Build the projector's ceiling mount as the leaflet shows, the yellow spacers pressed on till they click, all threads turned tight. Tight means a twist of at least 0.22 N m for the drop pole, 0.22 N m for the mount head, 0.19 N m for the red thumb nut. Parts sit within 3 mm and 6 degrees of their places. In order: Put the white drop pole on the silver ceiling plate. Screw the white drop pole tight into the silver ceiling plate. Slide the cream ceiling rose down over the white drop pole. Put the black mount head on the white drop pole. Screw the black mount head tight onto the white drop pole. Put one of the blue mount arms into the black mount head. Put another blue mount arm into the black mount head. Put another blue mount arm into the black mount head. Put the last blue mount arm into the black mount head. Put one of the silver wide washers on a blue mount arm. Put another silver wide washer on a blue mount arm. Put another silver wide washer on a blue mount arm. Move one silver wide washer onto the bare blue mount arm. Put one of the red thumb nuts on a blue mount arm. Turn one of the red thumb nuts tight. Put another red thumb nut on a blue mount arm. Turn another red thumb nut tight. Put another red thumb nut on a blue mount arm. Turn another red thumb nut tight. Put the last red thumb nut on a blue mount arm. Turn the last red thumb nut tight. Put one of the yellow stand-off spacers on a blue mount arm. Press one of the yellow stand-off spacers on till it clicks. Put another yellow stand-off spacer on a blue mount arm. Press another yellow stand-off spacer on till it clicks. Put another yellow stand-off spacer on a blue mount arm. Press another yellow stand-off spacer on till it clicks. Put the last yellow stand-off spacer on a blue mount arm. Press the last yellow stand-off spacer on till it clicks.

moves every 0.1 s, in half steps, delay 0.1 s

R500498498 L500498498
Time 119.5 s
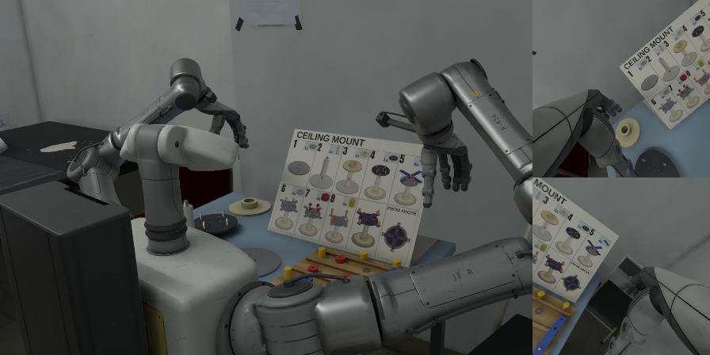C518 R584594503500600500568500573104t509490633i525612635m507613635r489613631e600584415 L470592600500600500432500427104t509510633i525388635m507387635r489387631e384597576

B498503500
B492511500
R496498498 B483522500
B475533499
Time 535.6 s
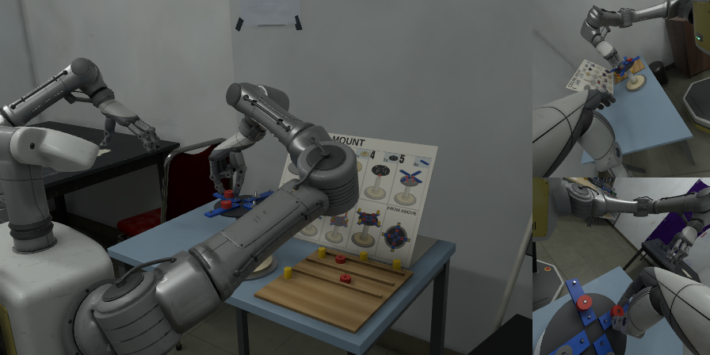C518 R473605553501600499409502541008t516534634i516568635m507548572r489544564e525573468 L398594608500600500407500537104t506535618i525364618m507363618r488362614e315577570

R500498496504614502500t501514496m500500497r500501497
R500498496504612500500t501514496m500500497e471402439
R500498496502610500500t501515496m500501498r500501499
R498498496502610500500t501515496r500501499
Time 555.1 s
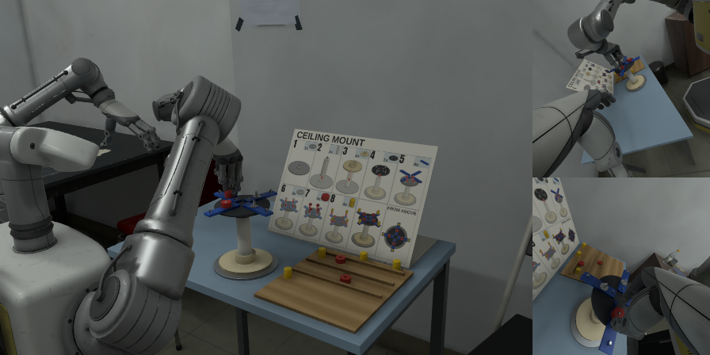C518 R474606553500600501556500417011t515531634i517567636m507549568r489547560e471544488 L398594608500600500407500537104t506535618i525364618m507363618r488362614e315578570

R498494496500496502500t500499500
R498492498500472502500t500499500i500501500e489486491
R500492498500440500500t500498500i500502500e478460472
R498494498500408498500t500497500i500504500e468436449
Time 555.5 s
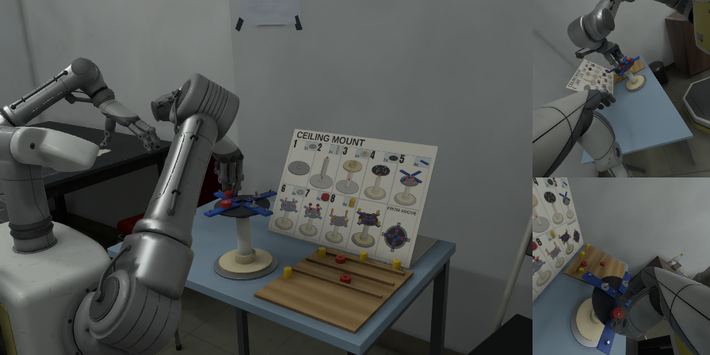C518 R474605554499600500566501425013t515529634i517569636m507549568r489547560e471543487 L398594608500600500407500537104t506535618i525364618m507363618r488362614e315578570

R500496498500390500500i500504500m500498503r500498504e496432433
R500496498500380500500t500499500m499499506r500497507e550450428
R502498498500376500500i499502500m499500506r500497507
R500500498502376500500m500500504r500499506
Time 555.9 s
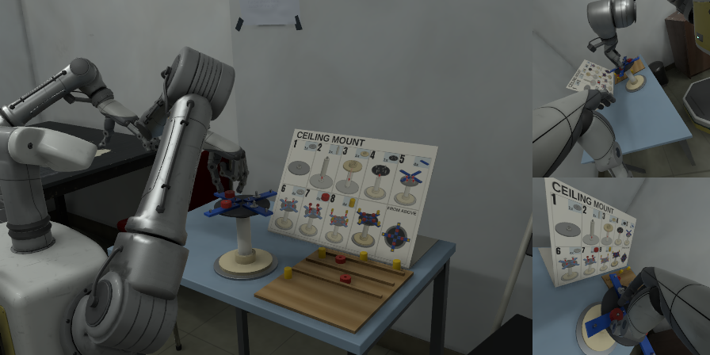C518 R474604554500600499600500494017t515527634i517573636m507547572r489544566e472531474 L398594608500600500407500537104t506535618i525364618m507363618r488362614e315577570

R496498498502376502500r500500504
R494498497502376502500m500500502e621520428
R496498496502376502500m500500502
R498498496502376502500m500500502r500500501e617554444
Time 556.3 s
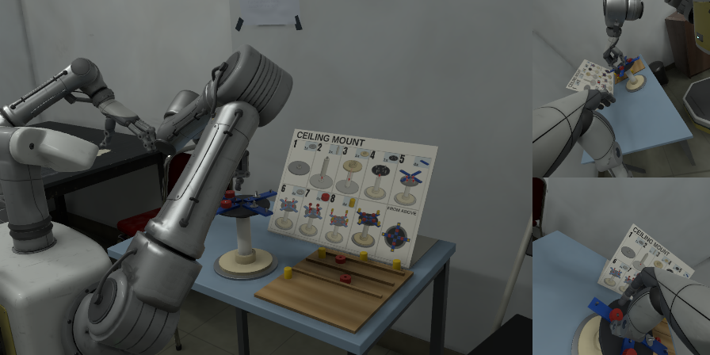C518 R474605554501600499568500573018t515527634i516575636m507547576r489544571e494530459 L398594608500600500407500537104t506535618i525364618m507363618r488362614e315578570

R500498496502376504500m500500502
R500498498502378504500m500500502
R500498498502382502500m500500502e602626509
R502498498502384502500m500500502e589650538
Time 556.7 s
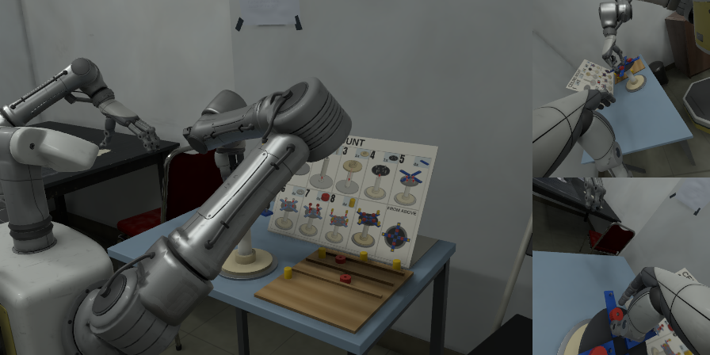C518 R473605554501600499488501599018t515527634i516575636m507547578r489544571e516543450 L398594608500600500407500537104t506535618i525364618m507363618r488362614e315578570

R506500497500382504500m499500502
R502498496498380504500
R498496496498378502500
R498498496500376502500
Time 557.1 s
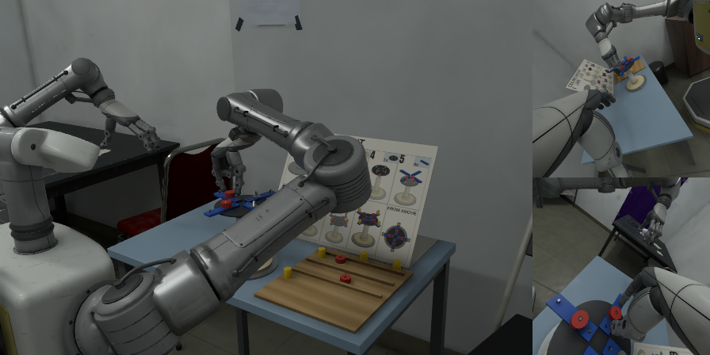C518 R474604554501600500418501557018t515527634i516575636m506546580r489544571e528568460 L398594608500600500407500537104t506535618i525364618m507363618r488362614e315578570

R500502496498376502500t500501500i500498500e434548609
R501506494498388502500t501505500i501494500
R500504496498404502500t501505500i500494500
R501504494498438500500t501505500i500493500
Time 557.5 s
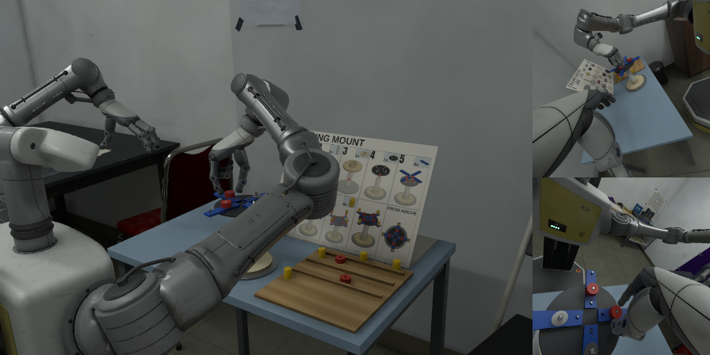C518 R474605554500600501402500479013t515530634i517571636m506546580r489544571e517579479 L398594608500600500407500537104t506535618i525364618m507363618r488362614e315578570

R501500494496472500500t501504500i500498499
Rt500501500i500496499
Rt500507498i501490497m500500499r500500499
R500500496500500498500t501513496i502485496m500500496r500500497
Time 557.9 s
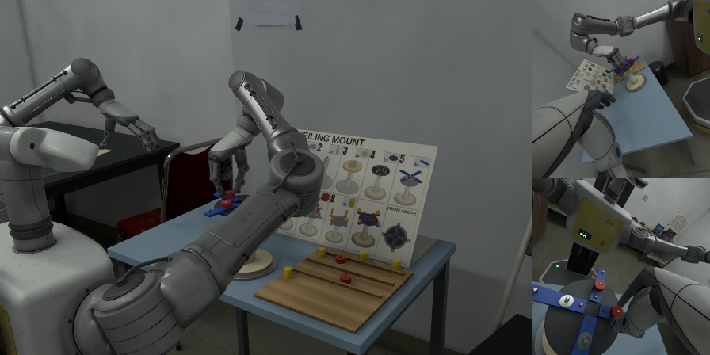C518 R474606553499600500408499460010t515532635i516569636m506547580r489544571e511580486 L398594608500600500407500537104t506535618i525364618m507363618r488362614e315578570

Rt501515495i503482494
Rt501515496m500500497r500500497
R502498496500522500500t501515496i503484495m500500497r500500497e513494487
R502498496500554500500t501515496m500500497r500500497
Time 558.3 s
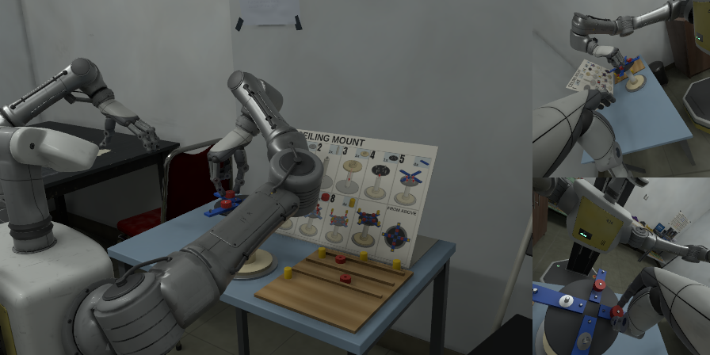C518 R473606553500600500408500461008t516533634i517567635m507547576r489544568e511580486 L398594608500600500407500537104t506535618i525364618m507363618r488362614e315578570

R502498496502586500500t501515495m500500497r500500497
R502498496502610500500t501515496m500500497r500501497e574480410
R502498496502622500500t501514496m500500497r500501497
R500498496502624502500t501514496m500500497r500501497e547442398
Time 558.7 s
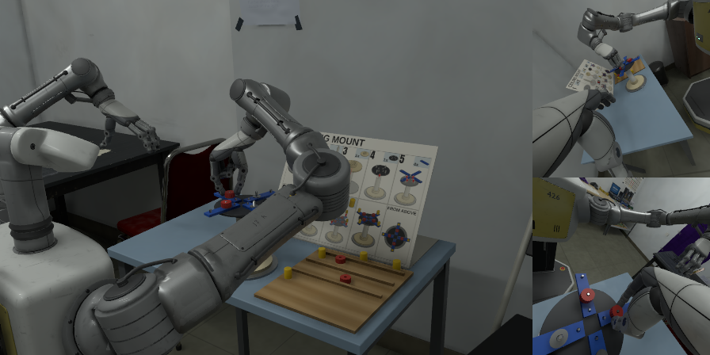C518 R474606554501600499403501524008t516534634i517568636m507547572r489545564e522577474 L398594608500600500407500537104t506535618i525364618m507363618r488362614e315578570

R500498496504622502500t501514496m500500497
R500498496504618502500t501514496m500501498r500501498
R498498496504616500500t501514496m500501498
R498498496502614500500t501515496m500501499r500501499
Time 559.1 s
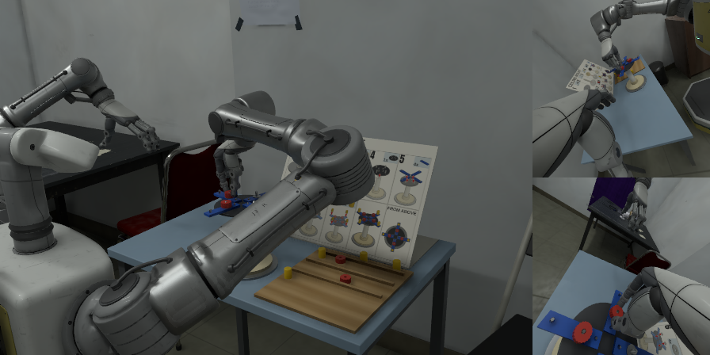C518 R474606553501600499464501593008t516533634i518567636m507548568r489546560e526558453 L398594608500600500407500537104t506535618i525364618m507363618r488362614e315578570

R498498496502614500500t501515495e446420497
R498498496502618500500t502515495
R498498496502622498500
R498498498502624498500e398440559
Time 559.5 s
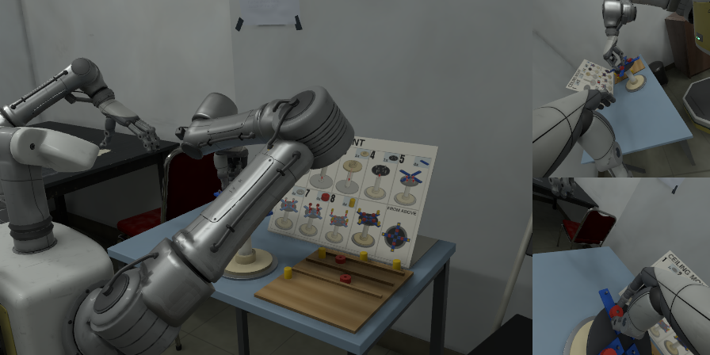C518 R474606553499600499535502594009t516533634i518567636m507548568r489546560e517546453 L398594608500600500407500537104t506535618i525364618m507363618r488362614e315578570

R498498498502624496500
R498496498500624496500
R498496500498624498500e381482580
R498496500500624498500
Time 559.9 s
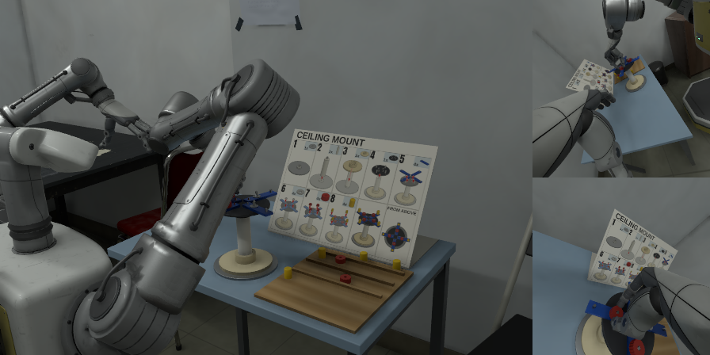C518 R474606553499600500594501533009t516532634i518566635m507548568r489546560e497537465 L398594608500600500407500537104t506535618i525364618m507363618r488362614e315578570

R498498498498624498500e375504575
R500498498498624498500e365510570
R498496500500616498500e415538571
R498496500500600498500e486568567
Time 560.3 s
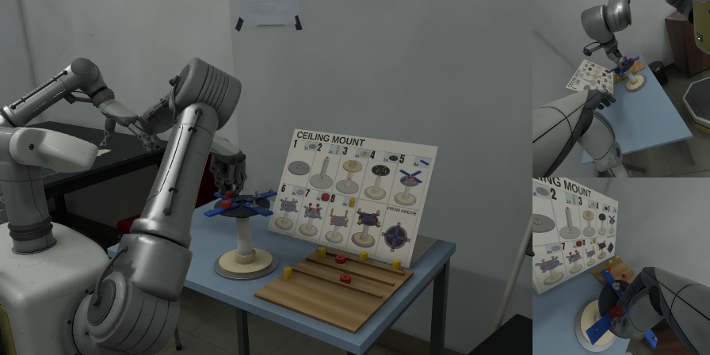C518 R474606553499600500586501449009t516532634i518566635m507548568r489546560e473536479 L398594608500600500407500537104t506535618i525364618m507363618r488362614e315578570

R500498496498572500500t501508498i500491497e512564551
R500496496498538500500t500499500i500498499
Rt500498500i500499499
R495494493i500500499
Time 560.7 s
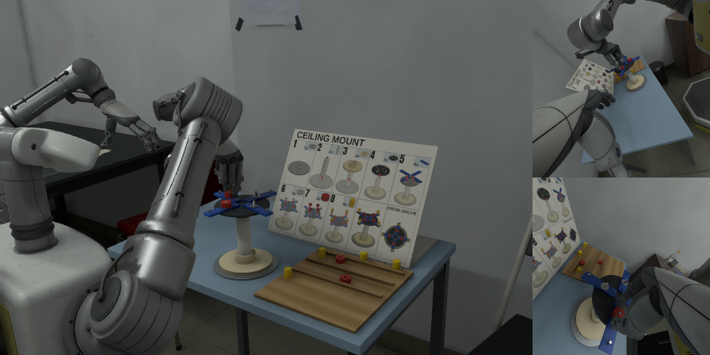C518 R474605554499600500558500418011t515532634i518568635m507548568r489546560e472545488 L398594608500600500407500537104t506535618i525364618m507363618r488362614e315578570

R496494496500488498500t500498500i500499500e490496501
R498494498500462500500i500501500e485476487
R498496498500436500500t499496500i500503500e471452467
R500496496500414500500i499506500m500499505r500498505e473436447
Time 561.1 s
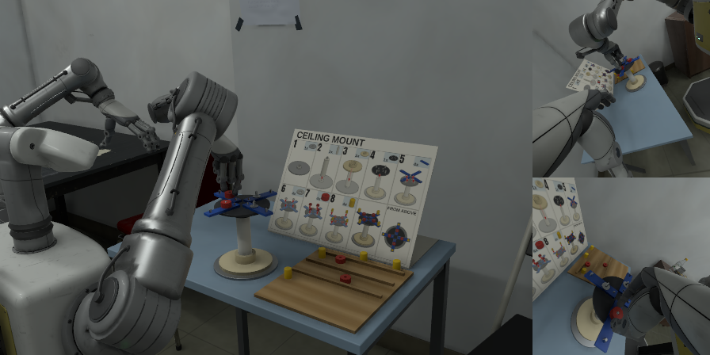C518 R474605554500600500571500430013t515530634i518569635m507548568r489546560e470542486 L398594608500600500407500537104t506535618i525364618m507363618r488362614e315578570

R503498494502402500500t500498500m500498508
R503498494502398500500i499502500m500498508r500499507
R502500496502396500500m500500503r500499506
R500500498502396500500m500500502r500499505
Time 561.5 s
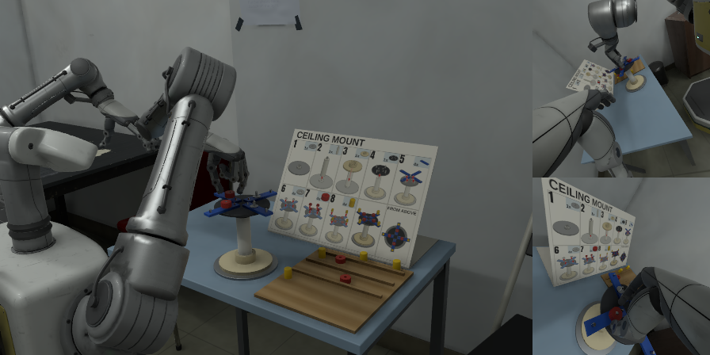C518 R474605553500600500600500500017t515527634i517575635m507546576r489544568e476529471 L398594608500600500407500537104t506535618i525364618m507363618r488362614e315578570

R498500498502396500500m500500502r500499503
R498500498502396502500
R500500496502396502500m500500502
R502504496502396502500m500501502e605538447
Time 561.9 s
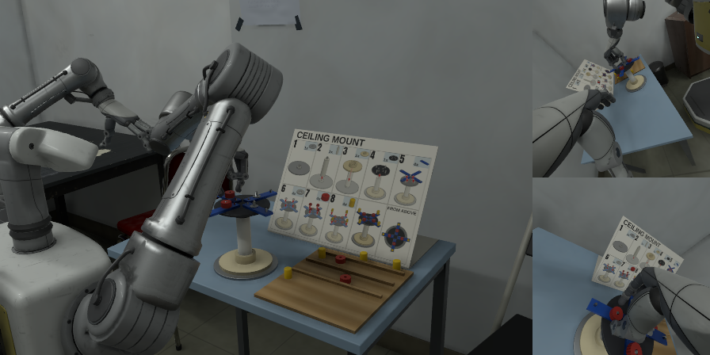C518 R474605553500600499580500560017t515527634i517575635m507546578r489543571e490530461 L398594608500600500407500537104t506535618i525364618m507363618r488362614e315578570

R500506496502402502500
R500504496502416502500
R500502498502440502500
R500500498502470502500m500500501
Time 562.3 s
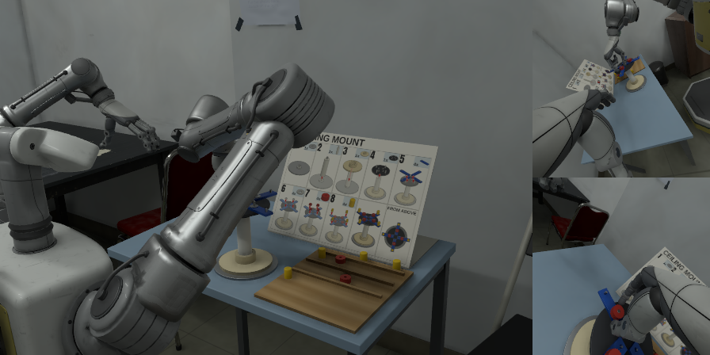C518 R474606553501600500527500596017t515527634i517575635m507547579r489543571e509537452 L398594608500600500407500537104t506535618i525364618m507363618r488362614e315578570

R500500498
hold
hold
hold
hold
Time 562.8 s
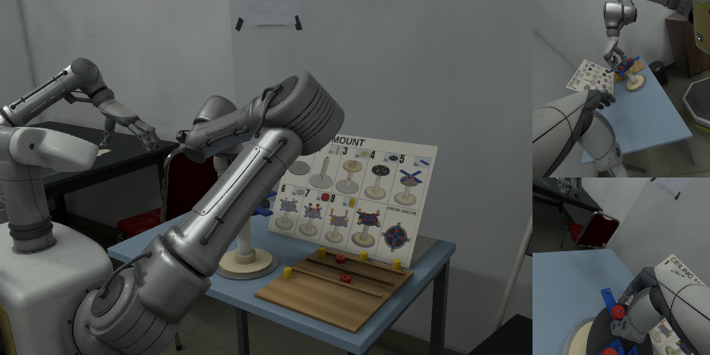C518 R474607553500600500520500598017t515527634i517575635m507547580r489543571e513540450 L398594608500600500407500537104t506535618i525364618m507363618r488362614e315578570

hold
Ri500499500
Rt501503501i500495500
hold
Rt501504500i500495500
Rt501505500i500495500
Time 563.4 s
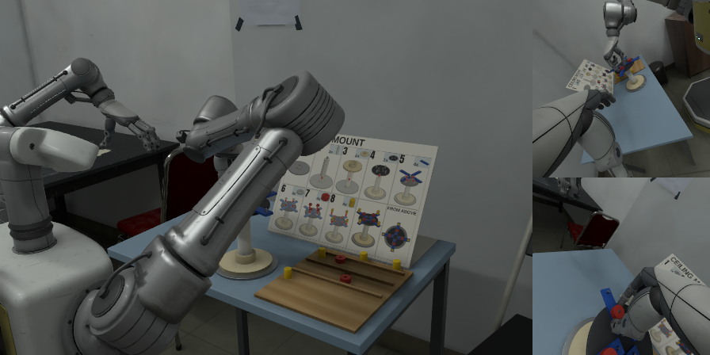C518 R474607553500600500520500598013t515530634i517570636m507547580r489543571e513540450 L398594608500600500407500537104t506535618i525364618m507363618r488362614e315578570

Rt501505500i500494500
Rt501513497i502487496m500500499r500500499
Rt503526490i505474489m500500497r500500497
Rt504538482i507463480m500500496
Rt505540481i506462479r500500497
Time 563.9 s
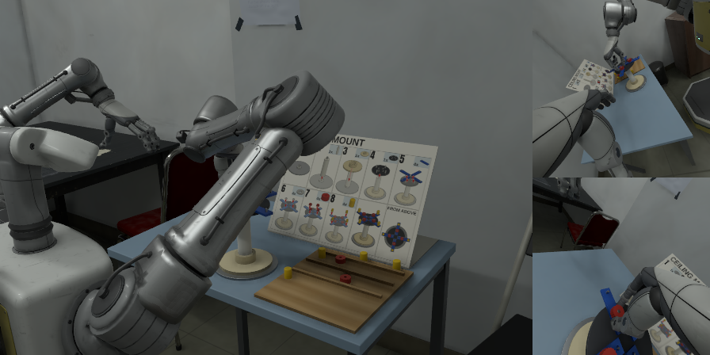C518 R474607553500600500520500598009t516532634i518567636m507547579r489543570e513540450 L398594608500600500407500537104t506535618i525364618m507363618r488362614e315578570

Rt505540480i505460478m500500497r500500497
Rt505540480i507461478m500500497r500500497
Rt505540480m500500497r500500497
Rt505540480m500500497r500501497
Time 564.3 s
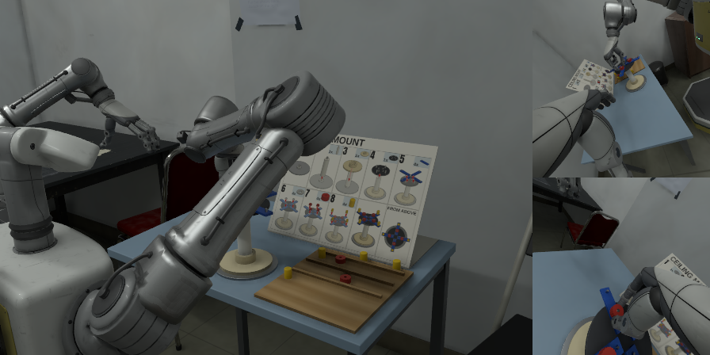C518 R474607553500600500520500598007t516534634i517566635m507547575r489543566e513540450 L398594608500600500407500537104t506535618i525364618m507363618r488362614e315578570

Rt505540480m500500497r500501497
Rt505540480m500500497
Rt505540480m500500497r500501498
Rt505540480m500501498
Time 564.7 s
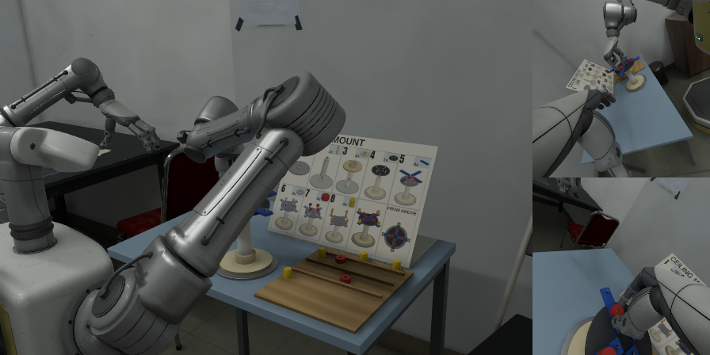C518 R474607553500600500520500598007t516534634i517566635m507547571r489544562e513540450 L398594608500600500407500537104t506535618i525364618m507363618r488362614e315578570

Rt505540480m500501498r500502499
Rt505540480m500501499
Rt505540480m500501499
R496496498500506500500t505540480
R496496498500516500500t505540480
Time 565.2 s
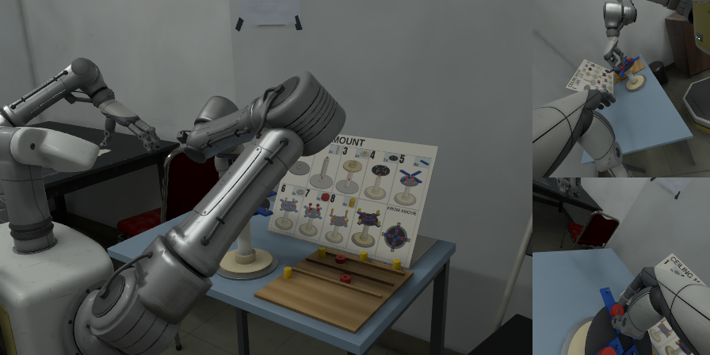C518 R474607553500600500520500598008t516534634i517566635m507549568r489546560e513540450 L398594608500600500407500537104t506535618i525364618m507363618r488362614e315578570

R496496498500524500500t505540480e477484512
R496496498500528500500t505540480
R496498498500528500500t505540480
R496498498500524500500t505540480
